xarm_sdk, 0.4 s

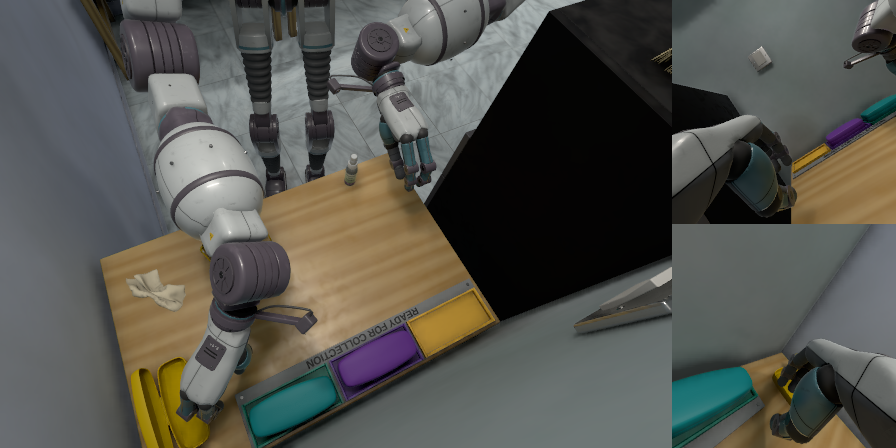R 875 -149 66, 12 -6 -99, 74 -66 13, 45, tips 21 27 153, 34 91 155, 9 92 155. L 529 222 135, 54 19 -82, -78 -27 -57, 32, tips 21 -32 153, 34 -84 155, 9 -84 154. Base. Camera 908 -6 743, -42 10 -90, 11 99 6
right.set_servo_cartesian([874.6, -148.7, 66.1, 172.6, -1.8, 48.7])
right.set_gripper_position(319)
right.move_thumb(21.4, 26.7, 153.3)
right.move_index(33.6, 91.3, 154.8)
right.move_middle(8.9, 92.2, 154.5)
left.set_servo_cartesian([529.0, 221.9, 135.2, -145.4, 0.0, -70.9])
left.set_gripper_position(230)
left.move_thumb(21.3, -31.6, 153.3)
left.move_index(34.2, -84.1, 154.8)
left.move_middle(9.0, -84.2, 154.2)
base.move(0.0, 0.0, 0.0)

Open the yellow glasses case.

right.set_servo_cartesian([878.4, -184.6, 59.7, 173.6, -0.5, 25.0])
right.set_gripper_position(258)
right.move_thumb(21.9, 30.7, 152.5)
right.move_index(33.6, 87.6, 154.4)
right.move_middle(8.9, 90.2, 154.2)
left.set_servo_cartesian([529.2, 221.9, 135.5, -145.4, -0.1, -70.9])
left.set_gripper_position(227)
left.move_thumb(21.3, -32.3, 152.9)
left.move_index(34.9, -84.6, 155.1)
left.move_middle(9.0, -84.3, 154.2)
base.move(-0.1, 0.1, 0.0)
